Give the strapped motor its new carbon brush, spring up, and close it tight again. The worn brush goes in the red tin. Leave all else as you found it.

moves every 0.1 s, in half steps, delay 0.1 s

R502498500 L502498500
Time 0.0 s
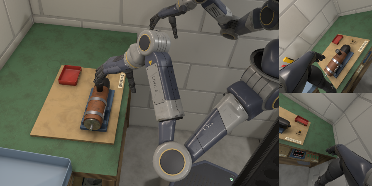C545 R542663509500600500410500543096t515488623i521606624m504606625r487607622l472604602e623659521 L495656413500600500590500457096t515512623i521394624m504394625r487393622l472396602e533648337

hold
Li501500500r500511501l500502501
Li502500500m501500500r500542494l502524507
Li502500500m502500500r502563467l506554496
Lr503551448l507561468
Ll504538454
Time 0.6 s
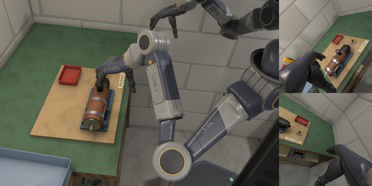C545 R542663509500600500410500543096t515488623i521606624m504606625r487607622l472604602e623659521 L495656413500600500590500457096t515512623i523395624m505394625r488437614l474423609e533648337

Ll502511463
Ll500500484
Lr500500495l501500494
Rm500498500 Ll500500498
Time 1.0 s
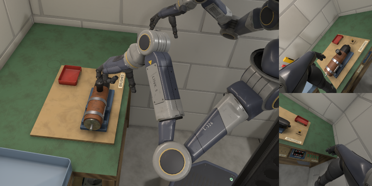C545 R542663509500600500410500543096t515488623i521606624m504606625r487607622l472604602e623659521 L495656413500600500590500457096t515512623i523394624m506394625r490460571l479461562e533648337

Ri498500500m500481499r500489501l500498501 Lr500499497
Ri496500500m500456485r500458494l502476507
Ri495500500m502445462r502437467l506446496
Rm502459456r503449447l507439468
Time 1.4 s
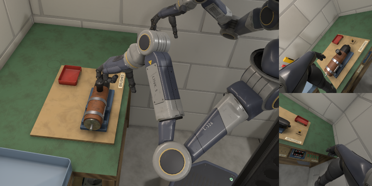C545 R542663509500600500410500543092t515488623i519606624m504584623r487590622l472598605e623659521 L495656413500600500590500457096t515512623i523394624m506394625r490460567l479461560e533648337

Ri498500500m502482469r502476456l505461455
Rl501489465
Rm500499494r500500496l500501484
Rm500500495r500500498l500501494
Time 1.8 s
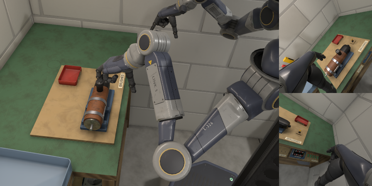C545 R542663509500600500410500543072t515488623i516605624m506544579r490539570l478539564e623659521 L495656413500600500590500457096t515512623i523394624m506394625r490460567l479461560e533648337

Rr500501496l501500497 B503499505
B512495518
Rr500500498 B523490535
Rr500500499 B534486550
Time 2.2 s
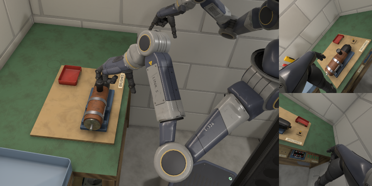C545 R539662508500600500409500541072t515488623i516605624m506544574r490540567l479539560e619659523 L495656411500600500591500459096t515512623i523394624m506394625r490460567l479461560e533648337

B541484560
B544483565
B544483565
B540484560
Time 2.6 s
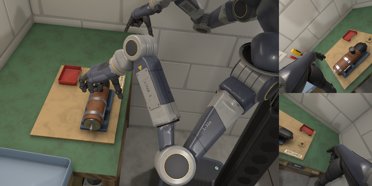C545 R505663504501600500403501523072t515488623i516605624m506544574r490540566l479539560e578659534 L481656400501600500597499477096t515512623i523394624m506394625r490460567l479461560e534648333

B532487549
B522491534
B511496517
hold
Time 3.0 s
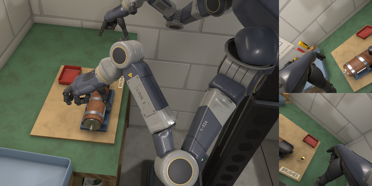C545 R486663496501600500401501510072t515488623i516605624m506544574r490540566l479539560e559659535 L474656390501600500599499490096t515512623i523394624m506394625r490460567l479461560e536648331

hold
hold
R498502500
hold
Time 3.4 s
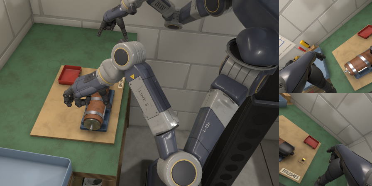C545 R486662495500600500400500509072t515488623i516605624m506544574r490540566l479539560e557659535 L475656389500600500600500491096t515512623i523394624m506394625r490460567l479461560e536648331

hold
hold
L506498499
hold
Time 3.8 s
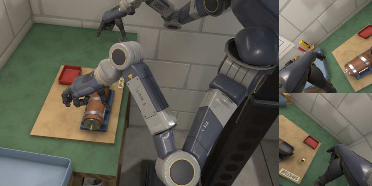C545 R485663495500600500400500509072t515488623i516605624m506544574r490540566l479539560e557659535 L474656389500600500600500490096t515512623i523394624m506394625r490460567l479461560e536648331

Rt500502500i500499500 Lt500498501i501503501m500502500
R500500502t500510501i500491501 L502500510500510500500t500490501i501513501m500510500
R503500506t500513501i500488501 L502502522500526500500t500489501i500515501m500512500
R506500511t500515501i500484501 L503504530500534500500t500486501i500512500m500512500
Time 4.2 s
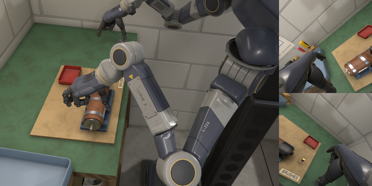C545 R485663495500600500400500509067t515491624i516602624m506544574r490540566l479539560e557659535 L475656390500600500599500488096t515509624i524399626m506397625r490460567l479461560e536648331

R506500513500502502500t500513500i500486500 L504506532500536500500t500488500i500510500m500512500
R507498515t500513500i500487500 L504506532500538500500t500488500i500511500m500512500
R505500517500502502500t500514500i500487500 L503504530500538502500t500488500i500511500m500512500
R506500521500502502500t500513500i500487500 L503504530502538502500t500489500i500511500m500512500
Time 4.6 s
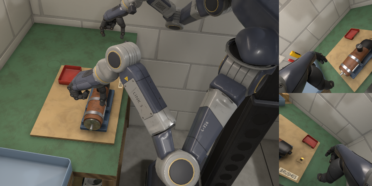C545 R486663499499600500401499511037t515511624i516582625m506544574r490540566l479539560e560660536 L475658397501600500591499458059t515491624i524418626m506415625r490460567l479461560e535649333

R508500523500502502500t500510500i500488500 L506506532502538500500t500490500i500505500m500511500e492496503
R508500525501502504500t500509500i500489500 L506506532500536500500t500498500i500505500m500505500
R509500527501502504500t500509500i500490500 L503504530500536500500t500498500m500503500
R509502529500502502500t500509500i499496500 L503504530500538500500
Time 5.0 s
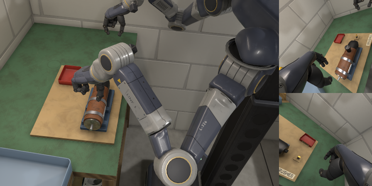C545 R487663503498600500401498512019t515523624i516568625m506544574r490540566l479539560e563662536 L475659403500600500578500437040t515481625i524425626m506427625r490460567l479461560e534649333

R509502529500502502500t500504500i500497500 L504504532500538500500t501487497i499507498m500507498r500500498l500500498
R509500527500502502500t500504500 L504504532502536500500t500499500i500501500m500501500r500500499l501500500
R508500523500502502500t500506498i501492498m500500499l500500499 L503504530502536500500t499500500i500499500
R507500519500502502500t500501500i500499500m500500501 L503506530500536502500t499504501r500500501l500500501
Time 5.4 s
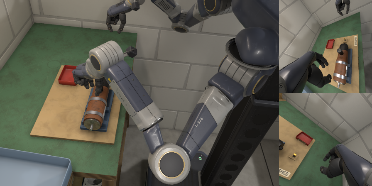C545 R488664509496600501401496513009t515530625i516563625m506544574r490540566l479539560e568663537 L476660410501600500557500418029t516475623i523431625m506431624r490460565l479461559e530648336

R507500517500502502500m500500501 L503506530500536502500
R504500513500502502500t499498501m500500501e511498504 L505506530500538500500
R504500511 L506504532500538500500
R504500510 L504504532500536500500
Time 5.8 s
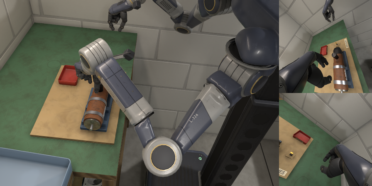C545 R489664513495600501401495515006t515531624i516562625m506544575r490540566l479539559e571664537 L476662417500600500531500405035t515479624i524428625m506428625r490460566l479461560e526647341

R505498505 L503506530502536500500e474484525
R504498501 L503506530502538500500
Rt501500500 L503506530500538500500
R502500500 L503504530500536500500
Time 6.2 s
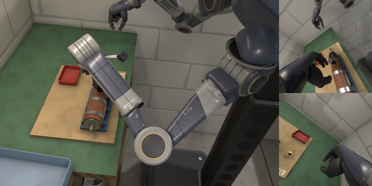C545 R490664515494600501401494515006t514532625i516562625m506544575r490540566l479539559e573664537 L476663424500600500503500400035t515479624i524428625m506428625r490460566l478461560e520644346

L505504530500536500500
L505506530500536500500
L503506530500536500500
L503508530500538500500
